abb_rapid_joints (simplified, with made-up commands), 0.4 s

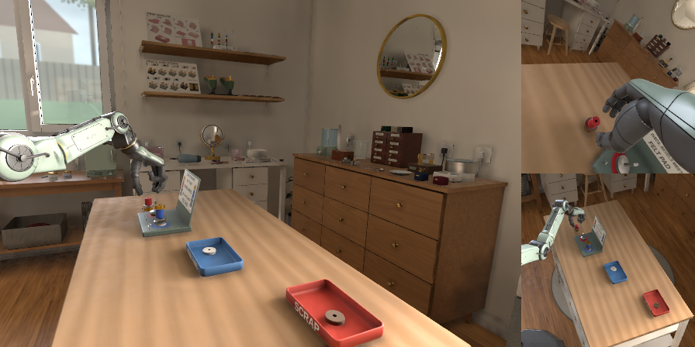R joints -76 46 61 -14 -73 23, 298 746 83, 0 0 -100, 61 79 0, 44, tips 19 24 148, 31 88 150, 8 88 150, -13 48 80. Torso joints 591. Base. Camera 698 -331 345, 0 98 -18, 100 0 2
MoveAbsJ [-75.9,45.9,61.0,-14.3,-72.5,23.4], v10, fine, tool0;
g_MoveTo 44.2;
Set_thumb [19.2,24.4,148.2];
Set_index [31.2,87.9,150.2];
Set_middle [8.3,87.7,149.9];
Set_ring [-13.5,48.4,79.6];
Set_torso [591.3];
Set_base [0.0,0.0,0.0];

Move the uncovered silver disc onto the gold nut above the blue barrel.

MoveAbsJ [-70.7,38.8,77.7,-10.1,-80.9,15.0], v200, fine, tool0;
Set_thumb [19.3,23.7,148.3];
Set_ring [-13.5,47.9,79.3];
